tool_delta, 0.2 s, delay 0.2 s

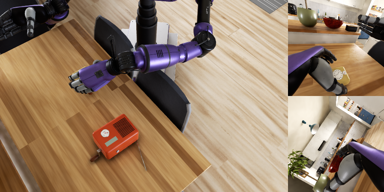R -652 948 954, -9 -13 -99, -100 -1 10, 168, tips 26 -18 216, 37 182 218, 7 183 219, -22 184 213, -49 181 180. L -327 1210 904, -39 73 56, 80 -4 60, 143, tips 27 2 218, 37 -166 219, 7 -166 219, -22 -167 213, -48 -168 186. Camera 1330, 0 85 52, 100 0 0

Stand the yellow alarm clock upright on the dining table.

R501500500500500500500 L493492506502495500499r500500500
